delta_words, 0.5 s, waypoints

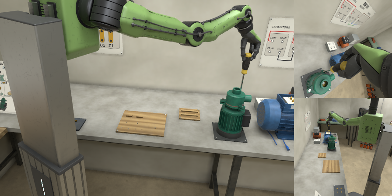R 480 382 1170, -4 98 -18, 88 12 47, 24, tips 15 27 124, 24 66 126, 6 64 125, -10 40 61. Base. Camera 767, 1 46 89, 100 -2 0

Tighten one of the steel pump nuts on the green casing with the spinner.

R down 1 near 3 tipaway 27 cw 46 tipleft 2 close 15t502517496i498491497m500494498r500502495 B500500500
